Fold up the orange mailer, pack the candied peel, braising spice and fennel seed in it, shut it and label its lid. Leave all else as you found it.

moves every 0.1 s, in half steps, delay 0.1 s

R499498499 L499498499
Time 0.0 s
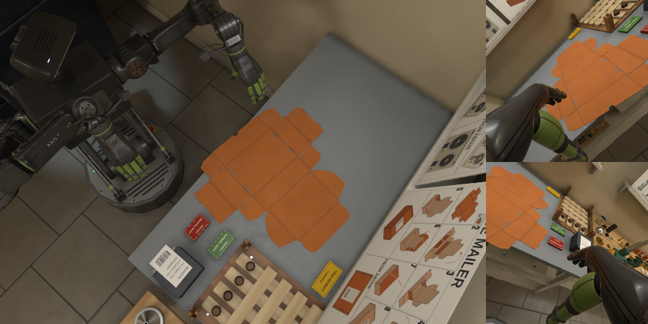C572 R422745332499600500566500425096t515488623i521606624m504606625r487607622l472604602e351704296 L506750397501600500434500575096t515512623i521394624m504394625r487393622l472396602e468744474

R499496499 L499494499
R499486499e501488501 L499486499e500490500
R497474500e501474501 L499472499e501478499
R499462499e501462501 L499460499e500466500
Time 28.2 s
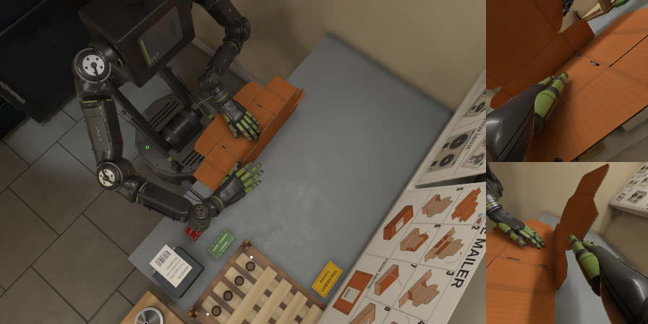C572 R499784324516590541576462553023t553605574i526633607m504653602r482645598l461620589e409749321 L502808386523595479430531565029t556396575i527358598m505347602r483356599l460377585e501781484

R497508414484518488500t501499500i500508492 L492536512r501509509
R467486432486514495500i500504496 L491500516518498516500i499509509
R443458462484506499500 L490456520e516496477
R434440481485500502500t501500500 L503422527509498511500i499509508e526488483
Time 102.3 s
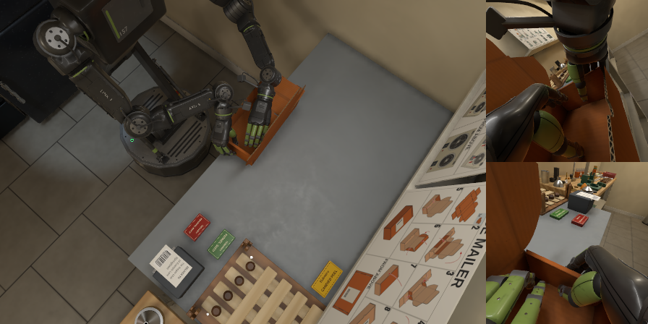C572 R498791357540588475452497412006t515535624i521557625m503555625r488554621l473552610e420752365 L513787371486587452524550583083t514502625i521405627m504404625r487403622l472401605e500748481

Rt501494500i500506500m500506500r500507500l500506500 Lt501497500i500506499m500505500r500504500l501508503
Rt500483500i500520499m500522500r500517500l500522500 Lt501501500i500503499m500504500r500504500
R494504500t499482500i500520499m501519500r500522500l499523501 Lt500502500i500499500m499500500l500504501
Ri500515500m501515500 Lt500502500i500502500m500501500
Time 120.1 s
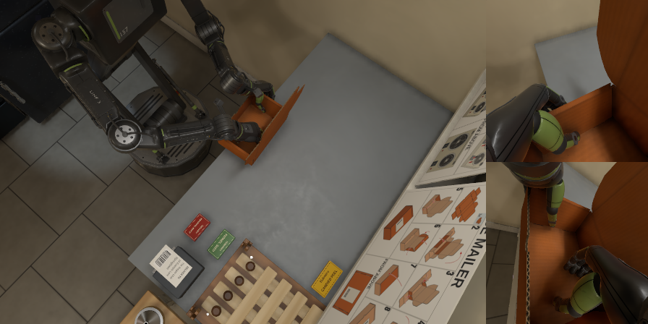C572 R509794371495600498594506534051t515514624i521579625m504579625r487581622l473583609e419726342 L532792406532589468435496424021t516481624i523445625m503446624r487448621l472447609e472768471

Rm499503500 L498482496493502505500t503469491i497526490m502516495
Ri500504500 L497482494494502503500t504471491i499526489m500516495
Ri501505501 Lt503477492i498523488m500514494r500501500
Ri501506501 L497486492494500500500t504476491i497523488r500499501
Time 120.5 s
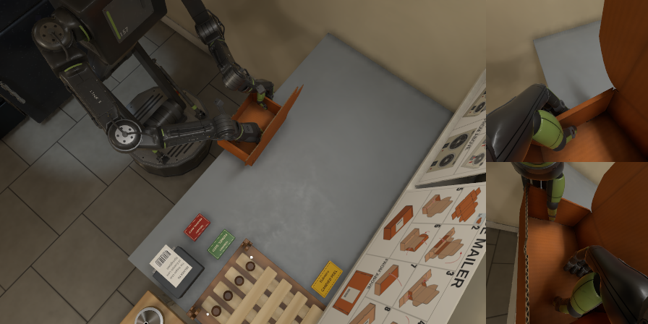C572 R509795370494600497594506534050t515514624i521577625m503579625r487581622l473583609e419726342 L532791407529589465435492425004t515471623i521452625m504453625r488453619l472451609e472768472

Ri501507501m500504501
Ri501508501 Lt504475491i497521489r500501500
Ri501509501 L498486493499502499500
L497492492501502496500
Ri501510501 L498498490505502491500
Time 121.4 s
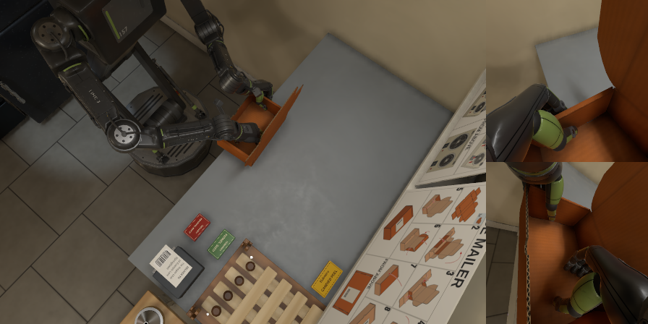C572 R509795370494600497594506534052t515514624i521579625m504582625r487581622l473583609e419726342 L532792407535589469434499425003t516472623i521453625m503454625r488453620l472451609e472768471

Ri501511501
hold
Rm501500501
Ri501512501
Lt503477492i497518491m502508496
R490528502i502513500m500500501 Lt502484496i498514494m501506497
R489528501m500499501 Lt502490498i498511495m502504498r500499501
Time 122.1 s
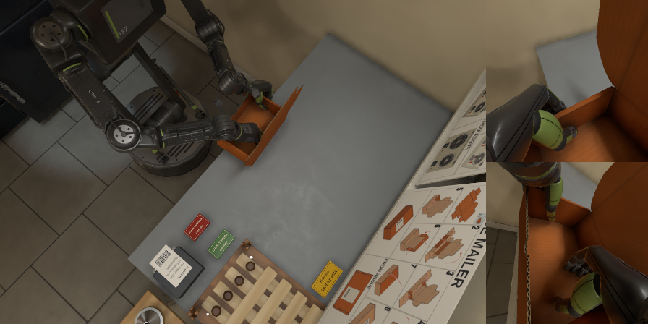C572 R509794370495600497594506534052t515514624i521578626m504582625r487581622l473583609e419726342 L532792407536588470434501425003t516472623i521453625m503454625r488454620l472451609e473768472

Ri502514500 Lt501493499i499510496
Lt501495499i499508497m501503498r500499501
Rm500498501 Lt500496499i497507497
L498506490t500496499i497506497
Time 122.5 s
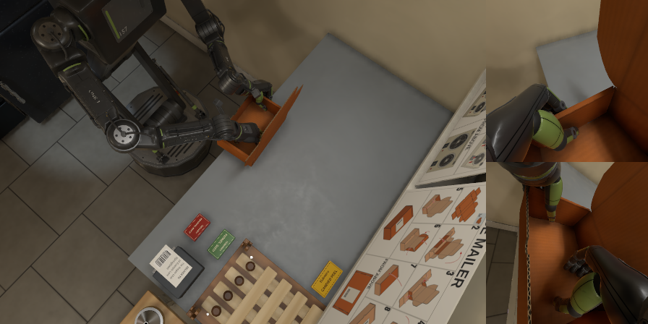C572 R509794370495600497594506534053t515514624i521580625m504582625r487581622l473583609e419726342 L532792407536589470434501425005t517474624i523454624m504455624r488452621l472451609e473768472

Rm500497501 Lt500497500i498505498
Lm501502499
Ri501512500 L501500499500500500500t500498500
Li500504498m501501500
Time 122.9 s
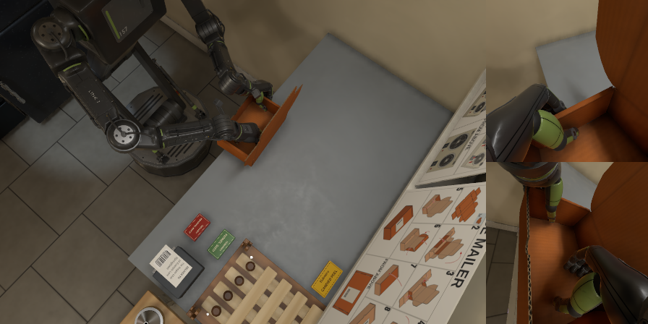C572 R509794370495600497594506534053t515514624i522581626m504582626r487581622l473583609e419726342 L532792407536589470434501425006t517475624i520453624m504455624r488452621l472451609e473768472

Ri500512500m500497500 Lt500497499i500505498m500501500
hold
L500500500
Ri500511500m500497500
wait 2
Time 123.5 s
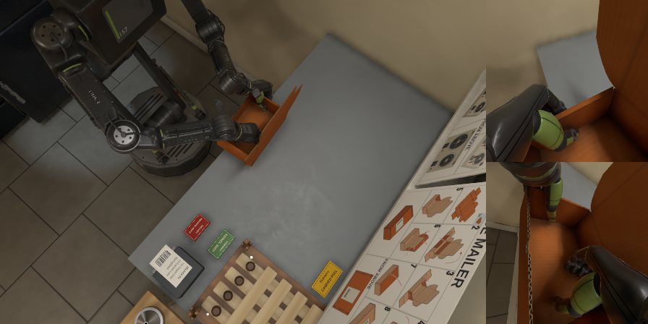C572 R509794370495600498594506534052t515514624i521582626m504580625r487581622l473583609e419726342 L532792407536588470435501424006t517476624i521455624m504455624r488452621l472451609e473768472

Ri500510500
L500500500i500503499
Ri500509500
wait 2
Rm499500500 Lt500497500i499502499
Ri500508500 Lt500499500i500501500
Rm500501500 Lt500502500i500499501m500498500r500498500l500498500
Ri501508501 Lt500504500i500496501m500496500r500496500l500496500
Lt500506499i501492501m500490500r500490500l499493500
Ri501507501 Lt499513500i502472500m500478501r500481501l499477500
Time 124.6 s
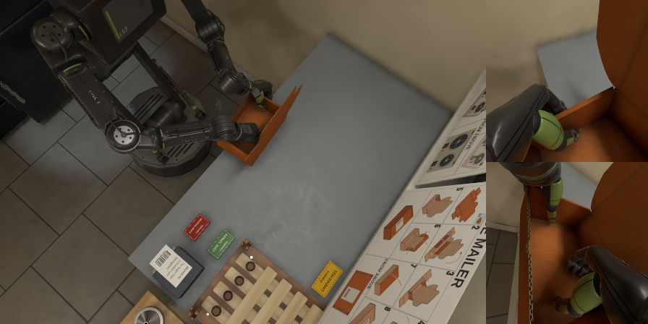C572 R509795370495600498594506534052t515514624i521582625m504579625r487581622l473583609e419726342 L532792407536588470434501424010t517478624i521453624m504453624r488450621l472449609e473768472

Lt499507500i501470499r500485500l500480500
Rm500501500 Lt499500500i499482499r500491500l501487500
Ri500506501 Lt499492500m500492500r500492500l501494500
hold
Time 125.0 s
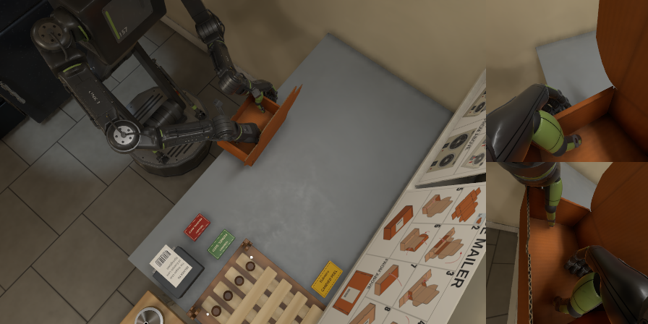C572 R509794370495600498594506534052t515514624i521582625m504580625r487581622l473583609e419726342 L532792407536588470434501425042t516487624i522426625m504432625r488433621l472428609e473768472

Li500501500
hold
L499484501t500499500
R489526501 L488440505501500501500
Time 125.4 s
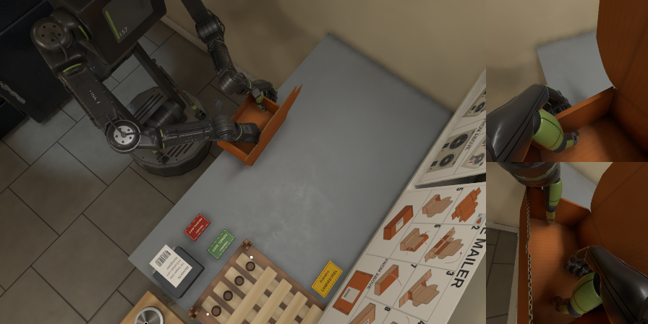C572 R509794370495600498594506534052t515514624i521581626m504580625r487581622l473583609e419726342 L532792407536588470434501425037t515480624i521427626m504427625r488427622l472425610e473768472

R489514501i500506500 L477406511503504500500
R487482502 L470414519504518496500
R486440504 L467444524508534491500e520500550
R489388503i500498500 L463472526512546489500e518500573
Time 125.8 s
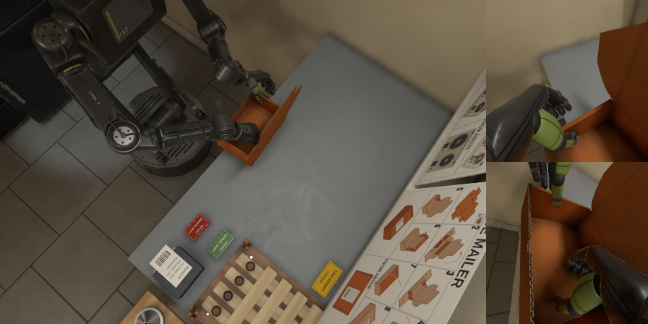C572 R507794370492600497594508534055t515514624i521586626m504580625r487581622l473583609e419725341 L528777409535589470430503428037t515479624i521427626m504427625r488427622l472425610e475767473

R477374501499504499500i500495500 L457488523514554488500e514500583
R462396501501514493500i500494500 L456496519513558485500e514494588
R446436500504526487500 L456498516513560485500
R434476505506542478500 L457498515513560485500
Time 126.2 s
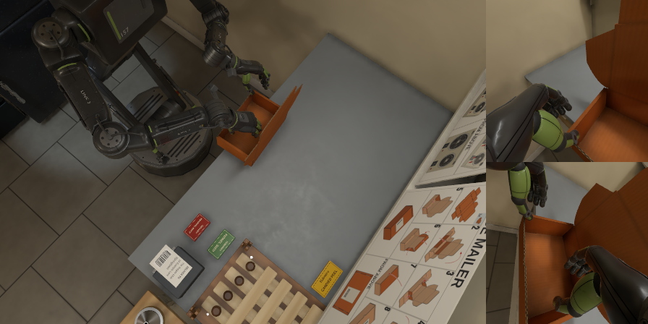C572 R503771370494600497595507530053t515514624i521582626m504580625r487581622l473583609e414715334 L520773414531589466410516460037t515479624i521427626m504427625r488427622l472425610e478767490

R424506515508552473500 L460498515513558485500
R420516523508554470500 L460498518513558485500
R420514523508554467500 L460496518515558486500e530454583
R420514523508556467500 L461496519514558488500e534442579
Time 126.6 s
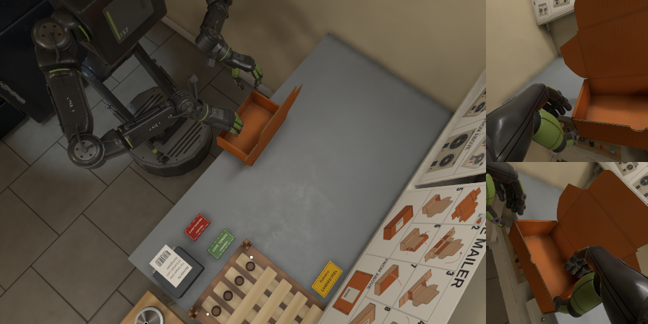C572 R487770373516599500598484490052t515514624i521580626m504580625r487581622l473583609e392725328 L510773417525590463405530510037t515479624i521427626m504427625r488427622l472425610e483759513

R425520521508556470500 L463502518512556487500e531440573
R433532518508550473500 L467518516511550488500
R447554514506540478500 L478542510508538491500
R473592503502522489500 L493582502504520496500
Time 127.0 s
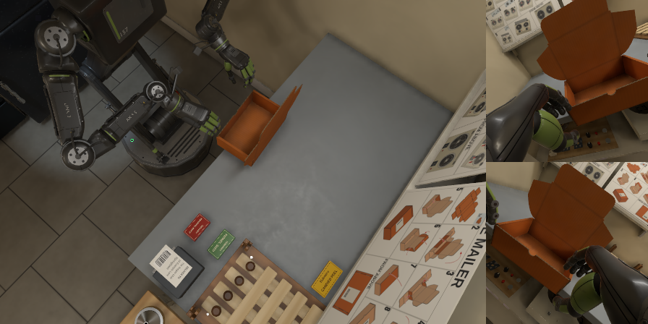C572 R474773377535594497584467457052t515514624i521580626m504580625r487581622l473583609e382738333 L503774419520591463418536545037t515479624i521427626m504427625r488427622l472425610e488750524

R504608490e484536526 L511602491
R537572471500502500500e513510509 L541566472499502501500
R559524459500502500500e533496500 L563522457499504501500
R555500463500504500500e533494500 L562500459
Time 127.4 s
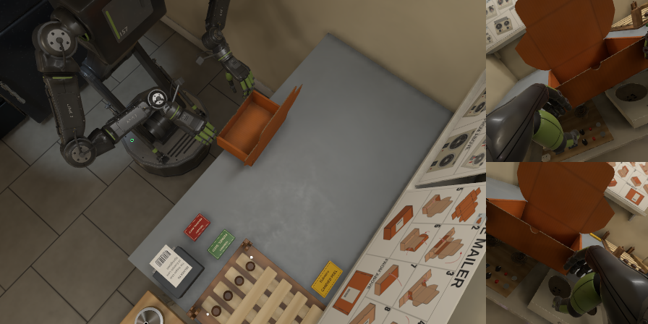C572 R474791374540592495577464448052t515514624i521580626m504580625r487581622l473583609e379746338 L506791417518591463424536553037t515479624i521427626m504427625r488427622l472425610e485751525

R541498472e527496500 L548498468500502500500
R532498480500504500500e523498502 L540496474499504499500
R530496479499504499500e523498502 L538496475
R531496477499504499500 L538496475500504500500
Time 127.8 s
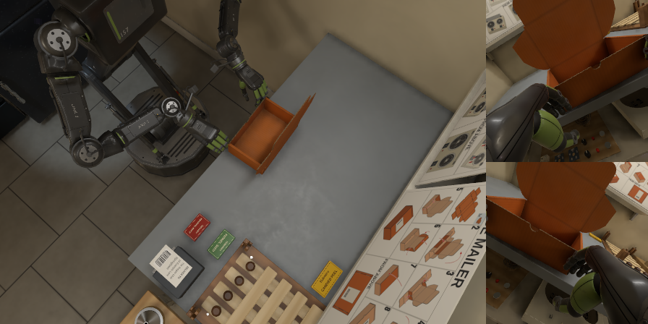C572 R485792367539592494576464446052t515514624i521580626m504580625r487581622l473583609e386745338 L519791409516591462425536556037t515479624i521427626m504427625r488427622l472425610e492750517

R534498477500504500500 L538498473500504500500
R534498477500504500500 L540498471
R530498479500504500500 L536498476499502499500
R519498485 L525496485
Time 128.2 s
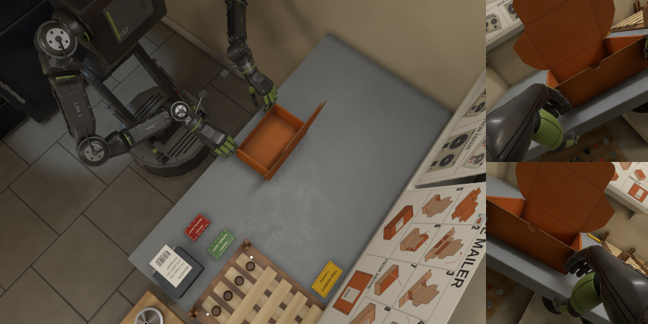C572 R492792363539592492574464444052t515514624i521580626m504580625r487581622l473583609e390745339 L526792403515591462426536557037t515479624i521427626m504427625r488427622l472425610e494750512

R507496495 L508496494501502499500
R489492509 L488492508
R478490518 L480490517t500498500e501492517
R482494514 L484494512
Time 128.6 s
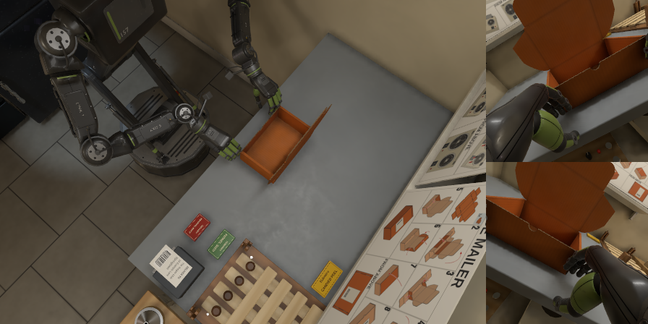C572 R494791361539592492574464443052t515514624i521580626m504580625r487581622l473583609e392745339 L529791402515591462427536559037t515480624i521427626m504427625r488427622l472425610e496749511

hold
hold
hold
hold
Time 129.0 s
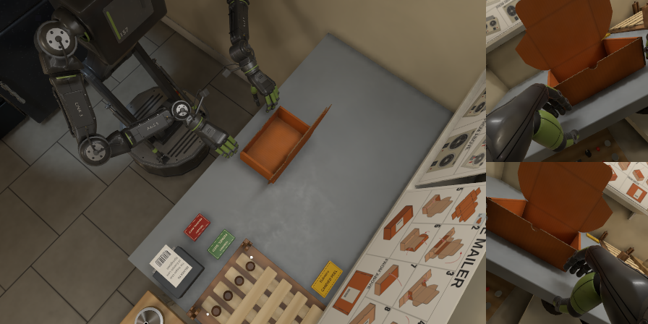C572 R492791363539592492574464443052t515514624i521580626m504580625r487581622l473583609e391745339 L527790403515591462427536558036t515479624i521427626m504427625r488427622l472425610e496748512

hold
L494496503
R497496500 L494496503
L496496502
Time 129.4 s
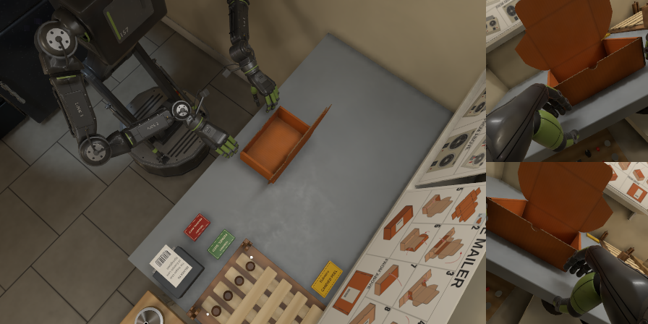C572 R492791363539592492574464443052t515514624i521580626m504580625r487581622l473583609e391745339 L527790403515591462428536559036t515479624i521427626m504427625r488427622l472425610e496748513

hold
hold
R499444507e511476485 L499452504
R496392510e516456474 L499408510500498500500
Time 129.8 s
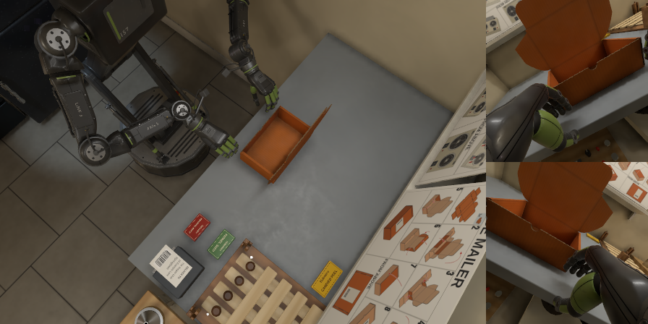C572 R492790363539592492574464443052t515514624i521580626m504580625r487581622l473583609e390745339 L527790404515591463427536558036t515479624i521427626m504427625r488427622l472425610e496748513

R477384493499500504500e500446465 L495392520504498501500
R450412471499500513500e474446460 L492404533510496504500
R424434450500502518500e447442457 L489420554520494505500
R406450434500502521500e424436459 L486436576532494507500
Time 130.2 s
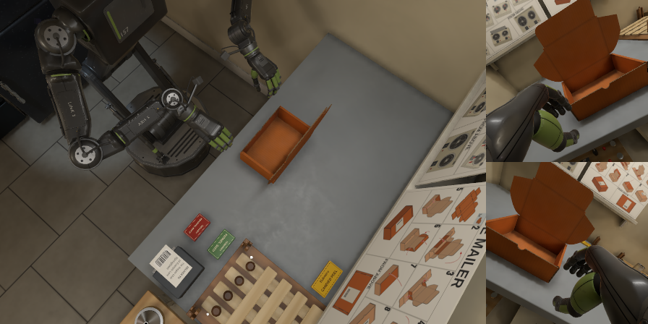C572 R485768360534594492576468443052t515514624i521580626m504580625r487581622l473583609e390735332 L526768409515593467425533558036t515479624i521427626m504427625r488427622l472425610e501739516

R399458427500502524500e412432463 L482444589537492507500
R397460429500504524500e408432474 L483448584536492508500
R397460429498504526500e406432482 L489466554524496506500
R404462433498502523500e409436493
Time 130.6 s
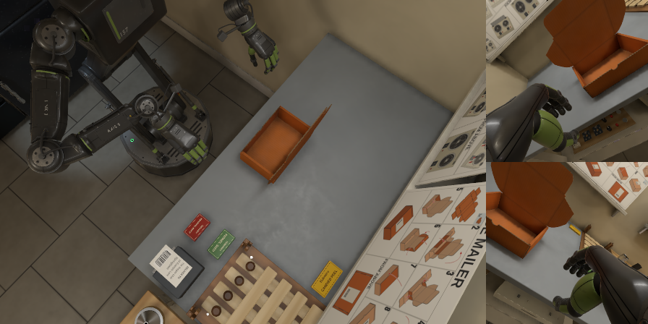C572 R464759345517598490579480442052t515514624i521580626m504580625r487581622l473583609e372721325 L522757428511599491421514560036t515479624i521427626m504427625r488427622l472425610e505726522

R440474456499502516500 L500500503
hold
hold
hold
